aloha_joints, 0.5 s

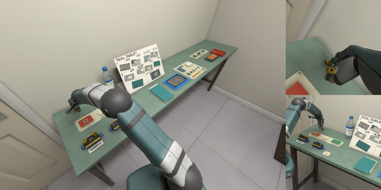R joints -40 48 74 15 0, 607 482 64, 7 6 -100, 76 64 9, 20, tips 15 28 125, 24 64 125, 6 64 125. Torso joints 612. Base. Camera 20 155 693, 69 -17 -70, -23 -97 0
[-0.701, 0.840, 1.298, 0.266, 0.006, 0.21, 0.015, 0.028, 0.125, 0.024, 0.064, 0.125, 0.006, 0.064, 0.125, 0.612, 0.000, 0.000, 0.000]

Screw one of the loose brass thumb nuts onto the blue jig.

[-0.620, 0.518, 1.907, -0.183, 0.036, 0.05, 0.015, 0.033, 0.124, 0.024, 0.061, 0.125, 0.006, 0.062, 0.125, 0.612, 0.000, 0.000, 0.000]
